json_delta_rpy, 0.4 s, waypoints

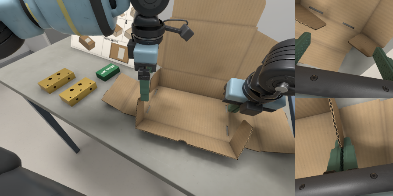R 550 -130 41, 36 1 -93, 2 -100 0, 2. L 503 126 112, -2 1 -100, -98 -22 1, 110. Base. Head 19 47. Camera 212 26 373, 65 22 -73, 32 -95 0

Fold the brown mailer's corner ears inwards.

{"right": {"position": {"x": 1.8, "y": -1.2, "z": -6.0}, "rotation": {"roll": -0.6, "pitch": 1.0, "yaw": 0.0}, "grip": 0.03}, "left": {"position": {"x": -8.0, "y": -0.5, "z": 5.8}, "rotation": {"roll": -0.4, "pitch": -0.3, "yaw": -11.7}}, "base": {"forward": 0.1, "left": -0.1, "turn_left": 0.0}, "head": {"pan": -0.1, "tilt": 0.0}}
